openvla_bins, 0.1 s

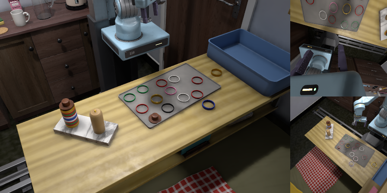R 3 -303 961, 15 78 61, -52 58 -62, 72. Base. Camera 775, -2 -74 -68

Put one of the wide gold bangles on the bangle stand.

129 137 127 122 140 129 255 128 128 128
